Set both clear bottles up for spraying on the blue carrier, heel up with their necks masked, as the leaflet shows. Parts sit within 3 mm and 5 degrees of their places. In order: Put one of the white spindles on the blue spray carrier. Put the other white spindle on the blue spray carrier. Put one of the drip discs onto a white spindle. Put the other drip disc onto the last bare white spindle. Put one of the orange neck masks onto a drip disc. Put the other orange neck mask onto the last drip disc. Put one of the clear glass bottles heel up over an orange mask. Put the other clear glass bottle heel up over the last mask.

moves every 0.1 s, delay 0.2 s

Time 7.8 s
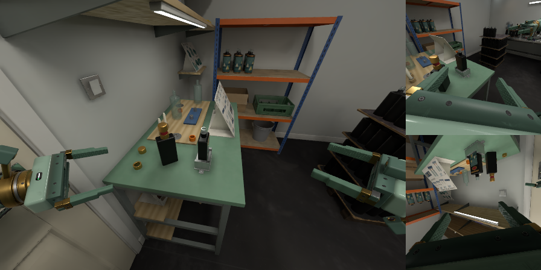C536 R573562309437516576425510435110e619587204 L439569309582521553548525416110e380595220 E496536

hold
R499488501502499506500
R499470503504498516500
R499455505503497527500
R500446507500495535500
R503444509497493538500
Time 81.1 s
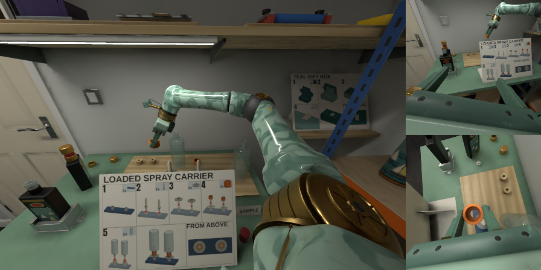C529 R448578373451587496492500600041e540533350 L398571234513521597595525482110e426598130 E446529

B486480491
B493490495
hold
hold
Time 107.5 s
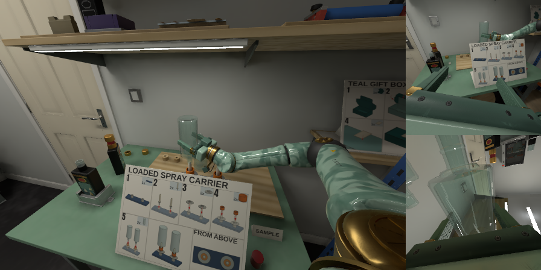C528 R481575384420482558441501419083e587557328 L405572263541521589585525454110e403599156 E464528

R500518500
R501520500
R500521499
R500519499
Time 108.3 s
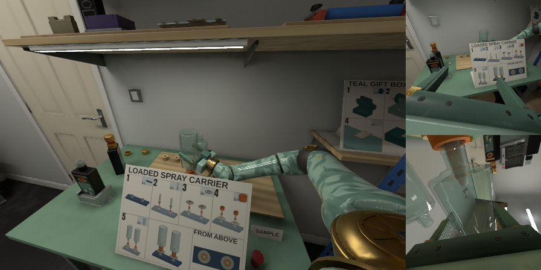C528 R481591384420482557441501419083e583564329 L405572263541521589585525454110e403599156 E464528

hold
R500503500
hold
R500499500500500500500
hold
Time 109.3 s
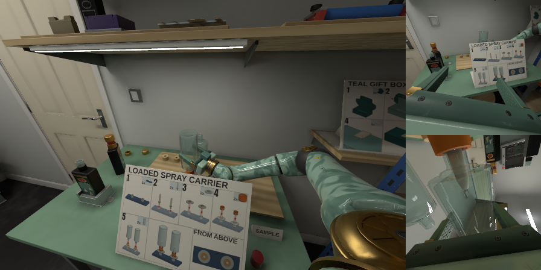C528 R481592384420481557441501419083e583565329 L405572263541521589585525454110e403599156 E464528

hold
hold
R500499500500500500526
hold
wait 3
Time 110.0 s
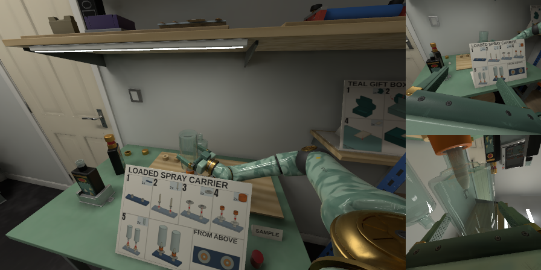C528 R481591384420481557441501419109e583565329 L405572263541521589585525454110e403599156 E464528

hold
hold
hold
R511502492499500500500
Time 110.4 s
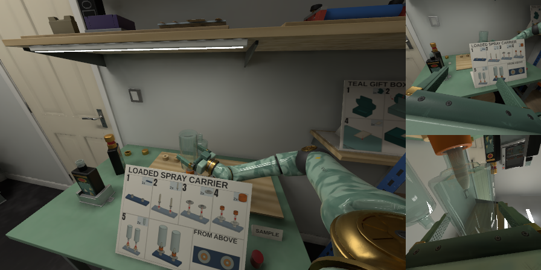C528 R481591384420481557441501419109e583565329 L405572263541521589585525454110e403599156 E464528

R521504485
R527501482501500499500
R528497481505501498500
R532489482515504493500
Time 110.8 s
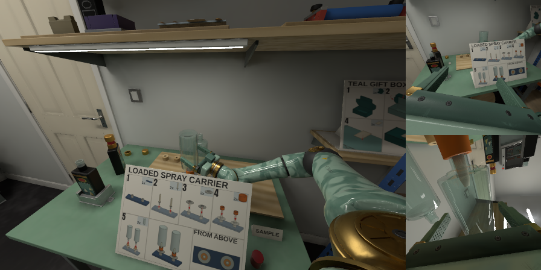C528 R487593380420482558441501419109e587564328 L405572263541521589585525454110e403599156 E464528

R535481484526507487500
R534475489534510486500
R530473496536512487500
R525473503536514488500
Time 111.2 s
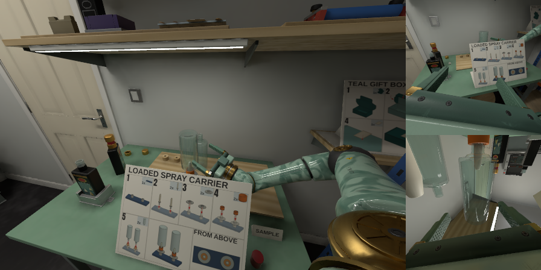C528 R501587373422478558438530428109e598559321 L405572263541521589585525454110e403599156 E464528

R522475507535515488500
R518480512533516486500
R515484518532517484500
R511490523530516482500
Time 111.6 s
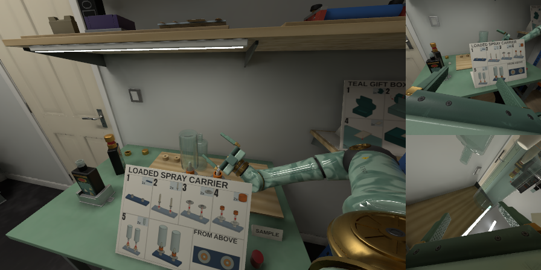C528 R511576374428462557438572469109e603555317 L405572263541521589585525454110e403599156 E464528

R507496527528516480500
R504500530527516477500
R501504532525515474500
R500507530524513471500e492497508
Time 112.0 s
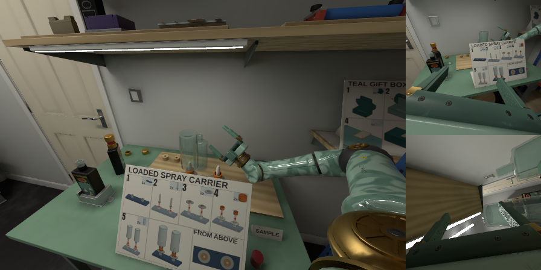C528 R516573385429457556461590519109e602556318 L405572263541521589585525454110e403599156 E464528

R499510526522511469500
R498512522521508468500
R497516517519506467500
R497518512518503466500
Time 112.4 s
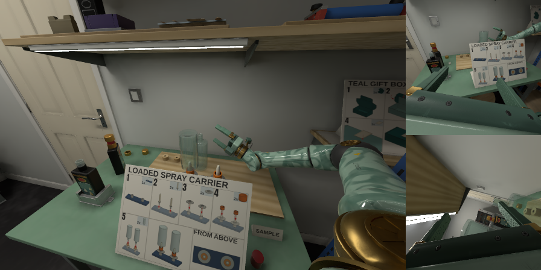C528 R516576397422470556507583555109e599555321 L405572263541521589585525454110e403598156 E464528

R497519508518500465500
R497521505518498464500
R496522504517496465500
R496523502516494468500
